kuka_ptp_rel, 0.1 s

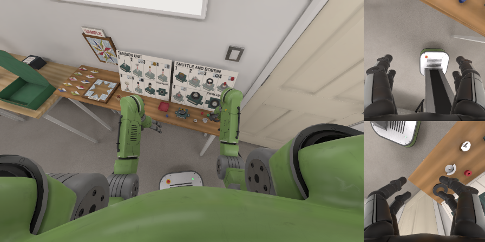R joints 12 -19 48 85 116 152 83, 425 -270 952, -1 0 -100, 93 38 -1, 66, tips 18 -44 147, 18 38 146, -18 38 146, -18 -39 146. L joints -6 -43 85 65 129 136 -136, 406 165 982, 0 0 -100, 0 -100 0, 126, tips 18 74 147, 18 -74 147, -18 -74 147, -18 74 147. Torso joints 815. Camera 96 -7 1643, 47 -5 -88, -10 -99 0

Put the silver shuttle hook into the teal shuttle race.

R: PTP_REL {A1 -1.30, A2 4.01, A3 -4.51, A4 -0.11, A5 1.06, A6 -1.33, A7 9.24}
R: GRIP(49.7)
R: SET_thumb({thumb_x 0.0, thumb_y 2.7, thumb_z -0.1})
R: SET_index({index_x 0.0, index_y -3.9, index_z -0.1})
R: SET_middle({middle_x 0.0, middle_y -3.9, middle_z -0.1})
R: SET_ring({ring_x 0.0, ring_y 3.9, ring_z -0.1})
